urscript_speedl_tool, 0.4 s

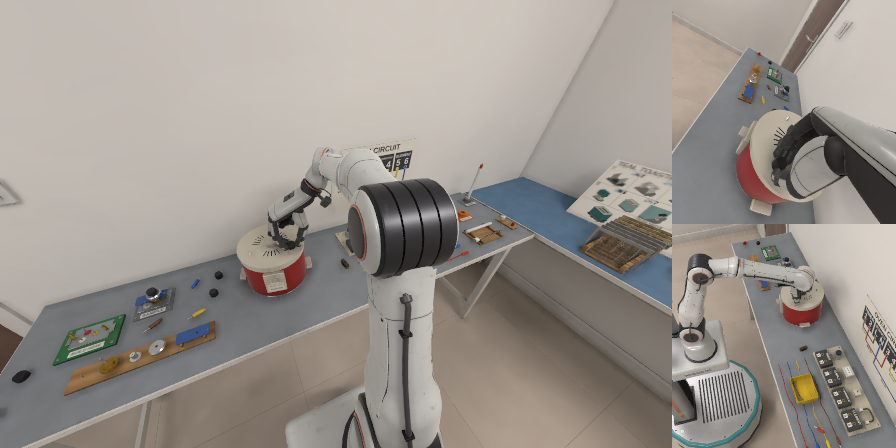R -150 506 553, 1 100 -2, -100 1 -10, 17, tips 20 46 176, 34 84 178, 8 84 177, -14 58 83, -31 59 75. Camera 682, 0 61 79, 100 0 0

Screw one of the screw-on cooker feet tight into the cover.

speedl(in_tool([0.003, 0.001, 0.000, 0.00, 0.00, 1.39]), a=5)
rq_move(252)
set_thumb([0.000, 0.000, 0.000])
set_index([0.000, 0.000, 0.000])
set_middle([0.000, 0.000, 0.000])
set_ring([-0.003, 0.005, -0.004])
set_little([-0.001, 0.001, -0.003])
